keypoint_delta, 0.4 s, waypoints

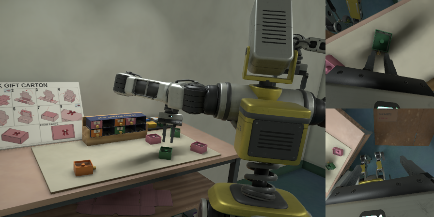R 561 148 1147, 0 100 0, 100 0 -7, 110. L 59 419 1141, -5 91 -41, -99 0 12, 25. Base. Camera 490, 2 23 97, 100 -9 0

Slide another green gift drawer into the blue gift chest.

R500500500 L499542501501501500501501501 B500500500
